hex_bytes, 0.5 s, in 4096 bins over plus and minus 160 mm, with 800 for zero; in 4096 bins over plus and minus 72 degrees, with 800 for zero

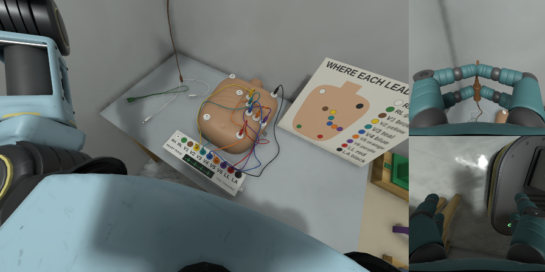R 240 929 -258, -2 100 -5, -96 0 28, 112, tips 19 -66 131, 19 66 131, -19 66 131, -19 -66 131. L -119 -112 473, 24 17 96, 97 0 -24, 0, tips 19 5 108, 19 -6 108, -19 -10 107, -19 11 107. Base. Head 20 62. Camera 1358, 0 88 47, 100 0 0

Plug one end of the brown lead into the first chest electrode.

800800800800800800000800800800800800800800800800800800800800800800800800800FFF800800800800800800800800800800800800800800800800800
